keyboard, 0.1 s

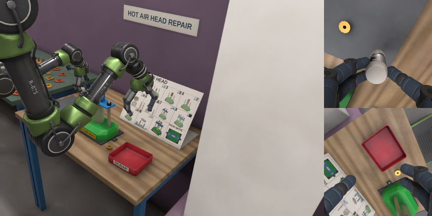R -39 453 839, 0 100 0, -88 0 -47, 68, tips 0 -43 145, 12 42 147, -12 42 147. L -385 579 1247, 0 100 0, 29 0 96, 24, tips 0 21 144, 12 -20 146, -12 -21 146. Base. Camera 706, 5 46 89, 99 -10 0

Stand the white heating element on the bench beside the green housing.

L> a8 f1 s21 x15
